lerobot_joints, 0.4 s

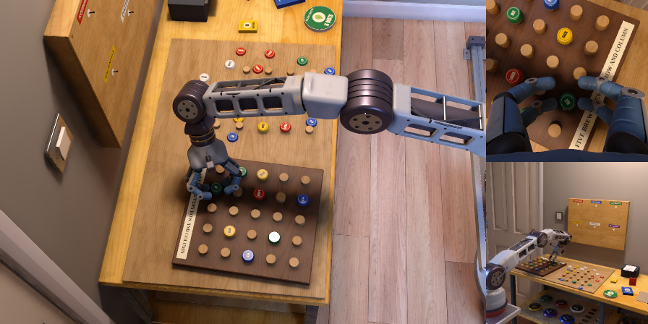R joints 1 68 36 27 90 -26, 1034 101 53, -20 46 -87, 93 38 -1, 30, tips 18 -23 131, 18 23 131, -18 24 130, -18 -23 130. Torso joints 354. Base. Camera 821 720 1370, 11 -47 -88, -99 -11 -6
{"j1.pos": 1.1, "j2.pos": 67.7, "j3.pos": 35.6, "j4.pos": 27.0, "j5.pos": 90.0, "j6.pos": -26.2, "grip.pos": 24, "thumb_x.pos": 18.4, "thumb_y.pos": -23.0, "thumb_z.pos": 130.6, "index_x.pos": 18.4, "index_y.pos": 23.0, "index_z.pos": 130.5, "middle_x.pos": -18.4, "middle_y.pos": 23.6, "middle_z.pos": 130.2, "ring_x.pos": -18.4, "ring_y.pos": -23.0, "ring_z.pos": 130.0, "t1.pos": 354.2, "forward.pos": 0.0, "left.pos": 0.0, "turn_left.pos": 0.0}

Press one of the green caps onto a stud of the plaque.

{"j1.pos": 1.0, "j2.pos": 68.0, "j3.pos": 34.8, "j4.pos": 27.1, "j5.pos": 90.5, "j6.pos": -25.9, "grip.pos": 17, "thumb_x.pos": 18.4, "thumb_y.pos": -17.0, "thumb_z.pos": 130.7, "index_x.pos": 18.4, "index_y.pos": 18.0, "index_z.pos": 130.5, "middle_x.pos": -18.4, "middle_y.pos": 19.6, "middle_z.pos": 130.1, "ring_x.pos": -18.4, "ring_y.pos": -19.1, "ring_z.pos": 130.1, "t1.pos": 354.2, "forward.pos": 0.0, "left.pos": 0.0, "turn_left.pos": 0.0}
